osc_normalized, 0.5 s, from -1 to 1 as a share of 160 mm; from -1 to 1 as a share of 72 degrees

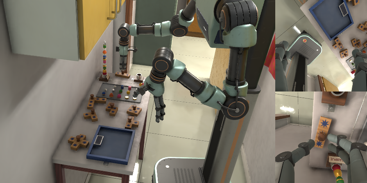R 446 -459 73, 0 0 -100, 0 100 0, 26, tips 0 -22 146, 12 21 147, -12 21 147. L 343 215 257, 15 -17 -97, 64 -73 22, 126, tips 0 75 145, 12 -74 147, -12 -74 147. Base. Camera 451 1200 961, -5 -84 -54, -100 3 6

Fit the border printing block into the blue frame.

[-0.006, -0.002, -0.113, 0.000, 0.000, 0.000, 0.64, 0.000, 0.020, -0.007, 0.000, -0.009, -0.005, 0.000, -0.009, -0.005, 0.000, 0.000, 0.000, 0.000, 0.000, 0.000, -1.00, 0.000, 0.000, 0.000, 0.000, 0.000, 0.000, 0.000, 0.000, 0.000, 0.000, 0.000, 0.000]
